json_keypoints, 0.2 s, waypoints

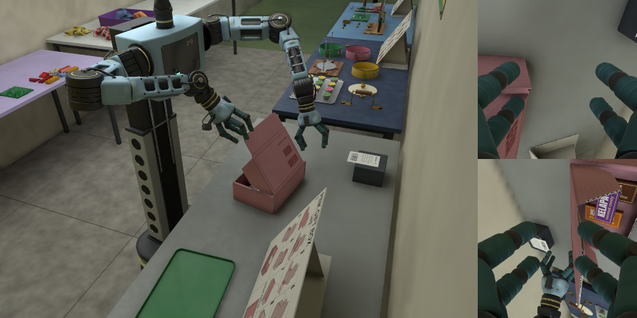R 459 -130 297, 55 32 -77, -83 7 -56, 34, tips 19 -25 131, 19 25 131, -19 25 131, -19 -25 131. L 582 172 133, 34 -14 -93, 92 26 30, 64, tips 18 41 131, 19 -40 131, -19 -40 131, -19 40 131. Base. Camera 1048 -997 919, -47 68 -57, 83 56 -3
{"right": {"points": [393.1, -167.5, 389.4, 481.6, -131.6, 311.8, 436.8, -127.7, 281.5], "thumb": [18.7, -25.2, 130.7], "index": [18.6, 25.2, 130.9], "middle": [-18.6, 24.8, 131.1], "ring": [-18.6, -25.2, 131.0]}, "left": {"points": [541.0, 189.3, 244.7, 621.0, 182.7, 146.1, 543.5, 161.2, 120.7], "thumb": [18.5, 40.6, 130.9], "index": [18.6, -39.9, 130.8], "middle": [-18.6, -40.0, 131.3], "ring": [-18.6, 40.0, 131.1]}, "base": [0.0, 0.0, 0.000]}

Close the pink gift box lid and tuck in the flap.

{"right": {"points": [373.9, -95.1, 393.6, 463.4, -58.9, 317.3, 418.3, -53.9, 286.5], "thumb": [18.7, -25.5, 130.7], "index": [18.6, 25.4, 130.9], "middle": [-18.6, 25.1, 131.3], "ring": [-18.6, -25.6, 131.2]}, "left": {"points": [573.7, 144.7, 248.7, 644.2, 140.0, 142.9, 562.6, 130.5, 122.7], "index": [18.6, -40.1, 130.7], "middle": [-18.6, -40.6, 131.1], "ring": [-18.6, 40.4, 130.7]}, "base": [-1.0, 0.7, 0.000]}
